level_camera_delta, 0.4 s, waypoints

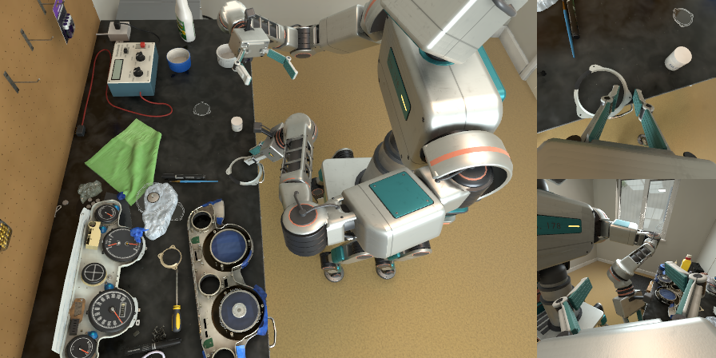R 45 765 770, 47 7 -88, -83 -30 -46, 144. L -9 1056 710, -51 83 22, 39 0 92, 32. Camera 1838, 4 86 51, 100 -4 0

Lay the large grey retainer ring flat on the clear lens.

R500500500 L499503500500500499493
